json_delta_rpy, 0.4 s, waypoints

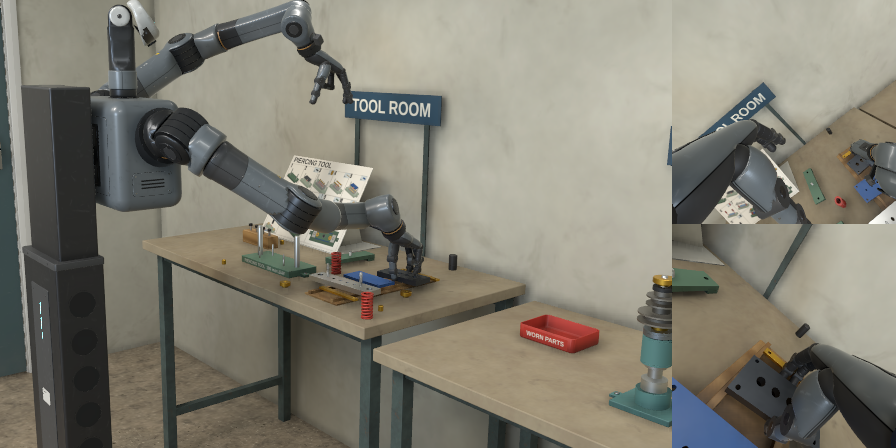R 723 -262 830, 1 0 -100, 100 8 1, 53, tips 16 11 124, 27 81 125, 6 82 125, -13 40 62. L 601 -90 1296, 0 0 -100, -100 0 0, 96, tips 17 13 122, 29 -106 123, 6 -107 125, -13 -40 67. Base. Camera -741 -1735 1393, 63 75 -20, 77 -64 1

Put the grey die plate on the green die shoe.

{"right": {"position": {"x": -2.8, "y": 5.9, "z": 52.9}, "rotation": {"roll": 0.0, "pitch": -0.1, "yaw": 0.0}, "grip": 0.40, "thumb": {"thumb_x": 4.3, "thumb_y": 40.6, "thumb_z": -11.1}, "index": {"index_x": -2.0, "index_y": -21.8, "index_z": -4.0}, "middle": {"middle_x": 0.0, "middle_y": -21.9, "middle_z": -6.0}, "ring": {"ring_x": 0.0, "ring_y": 1.0, "ring_z": -4.3}}, "left": {"position": {"x": -0.5, "y": 0.0, "z": 0.3}, "thumb": {"thumb_x": 0.0, "thumb_y": -0.3, "thumb_z": 0.1}, "ring": {"ring_x": 0.2, "ring_y": 0.4, "ring_z": 0.1}}}
